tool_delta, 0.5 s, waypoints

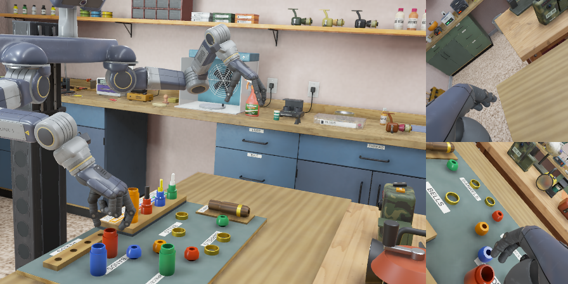R -210 416 982, 1 100 0, 100 -1 -6, 42, tips 15 18 124, 24 75 126, 6 75 125, -10 41 66, -22 40 59. L 116 194 1551, -1 100 0, -95 -1 32, 96, tips 15 12 123, 21 -106 124, 4 -106 125, -13 -107 122, -28 -104 102. Base. Camera 511, 1 22 98, 100 -6 0

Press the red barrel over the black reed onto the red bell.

R501500519500500500483t500509500i500489500m500491500r500500500l500500500 L500500500 B500500500
